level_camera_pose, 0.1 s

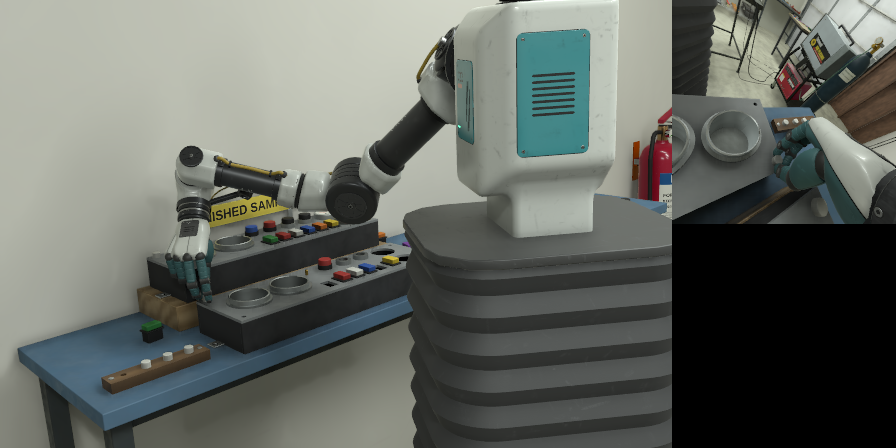R -271 458 1355, 6 100 -6, -8 -5 -100, 2, tips 14 37 124, 25 58 127, 6 50 123, -10 43 56, -22 42 51. Base. Camera 535, -1 24 97, 100 6 0
R432614589506600494492495400002t500500500i500500500m500500500r500500500l500500500 B500500500

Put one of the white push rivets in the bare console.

R432615589506600494492495400000t502504499i499496499
